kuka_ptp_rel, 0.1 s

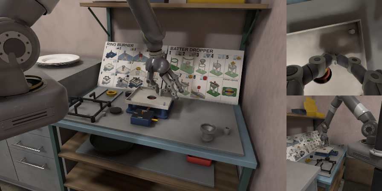R joints -8 37 -2 106 -6 27 71, 655 54 881, 24 1 -97, 29 -96 6, 5, tips 0 -15 175, 30 96 176, 0 13 177, -30 94 176. Torso joints 769. Base. Camera -9 -561 1231, 61 68 -39, 75 -66 2

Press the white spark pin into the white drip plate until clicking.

PTP_REL {A1 -0.04, A2 0.08, A3 -0.01, A4 0.03, A5 0.05, A6 -0.16, A7 0.07}
GRIP(0.0)
